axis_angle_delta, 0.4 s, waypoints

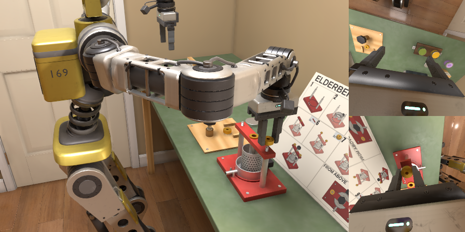R 424 -325 975, -1 0 -100, -100 0 1, 28. L 314 253 1095, 0 0 -100, 0 100 0, 110. Base. Camera 6 -936 1417, 24 85 -46, 96 -28 -3

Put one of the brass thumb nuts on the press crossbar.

right position: 0.1 -0.1 -1.0; rotation: -0.63 -0.78 -0.01 0.5; gripper: 0.0
left position: 0.0 0.0 0.0
base: 0.0 0.0 0.0
